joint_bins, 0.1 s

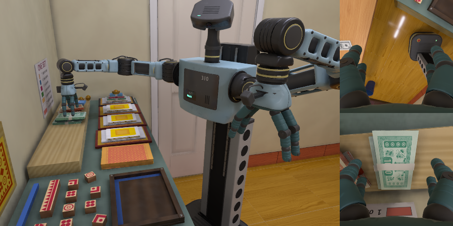R joints 90 72 -84 68 88 -95 -66, 486 -533 65, 0 0 -100, 46 89 0, 112, tips 19 -66 130, 19 66 130, -19 66 130, -19 -66 130. L joints 11 113 9 103 -63 104 -75, 367 434 235, 0 0 -100, 0 -100 0, 112, tips 19 66 131, 19 -66 131, -19 -66 131, -19 66 131. Torso joints 621. Base. Camera 829 676 472, -60 -73 -34, -78 63 1

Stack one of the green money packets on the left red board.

126 128 128 128 128 130 128 233 128 130 128 128 128 128 128 127 128 128 128 128 128 128 128 128 128 128 128 255 128 128 128 128 128 128 128 128 128 128 128 128 128 128 128 128
